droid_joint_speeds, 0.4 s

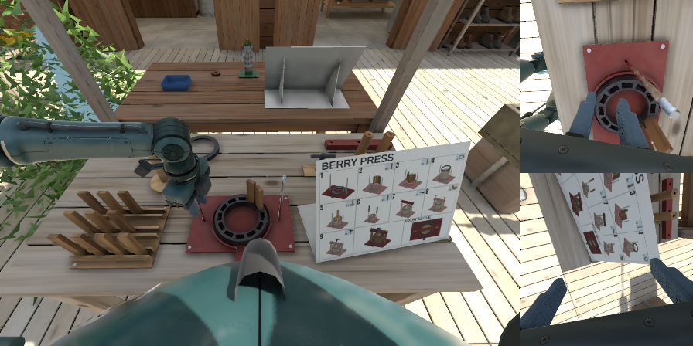R joints 131 103 -102 121 -89 99 -75, 337 -459 393, 35 1 -94, 93 7 35, 110. L joints 87 42 -104 114 81 -76 -33, 398 153 178, 0 0 -100, 96 -27 0, 28. Torso joints 463. Base. Head 0 49. Camera 108 0 628, 66 0 -75, 0 -100 0

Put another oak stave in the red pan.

[-0.01, 0.01, -0.01, 0.00, -0.01, -0.01, 0.00, 0.00, -0.01, 0.76, -0.11, 0.36, -0.14, 0.09, -0.04, 0.75, 0.004, 0.000, 0.000, 0.000, 0.00, 0.00]
